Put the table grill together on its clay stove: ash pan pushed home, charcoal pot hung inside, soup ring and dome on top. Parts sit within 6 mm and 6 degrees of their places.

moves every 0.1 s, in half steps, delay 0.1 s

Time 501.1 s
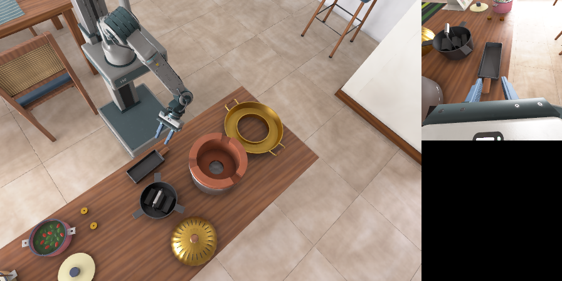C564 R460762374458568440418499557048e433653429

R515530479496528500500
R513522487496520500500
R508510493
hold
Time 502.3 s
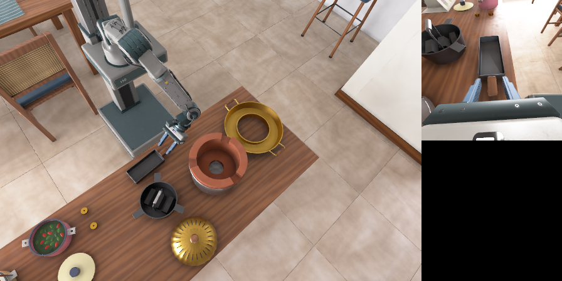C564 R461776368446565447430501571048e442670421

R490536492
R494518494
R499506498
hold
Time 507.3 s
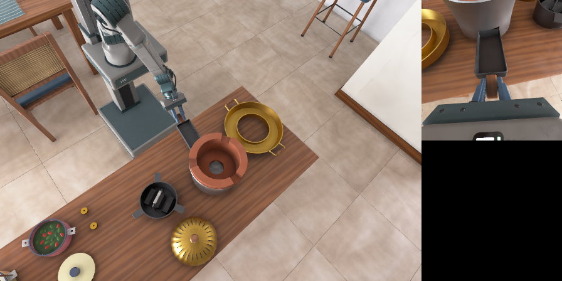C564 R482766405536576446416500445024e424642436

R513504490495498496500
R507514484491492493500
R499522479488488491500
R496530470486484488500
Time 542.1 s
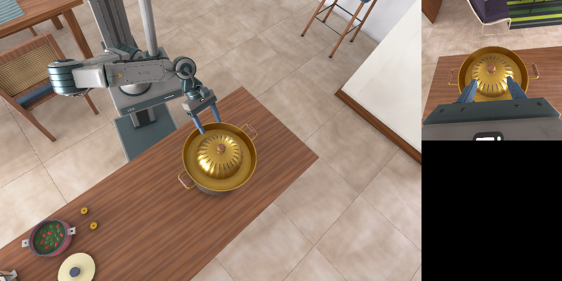C564 R512699360544573448424500435067e400657375

hold
hold
hold
hold
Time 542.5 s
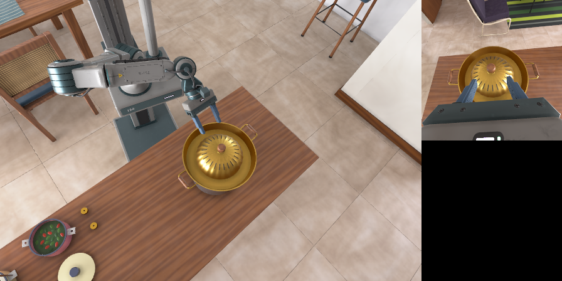C564 R512699359544573448424500435067e400657375

hold
hold
hold
hold
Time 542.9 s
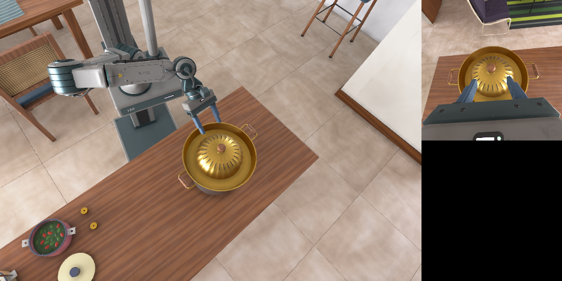C564 R512699359544573448424500435067e400657375

done
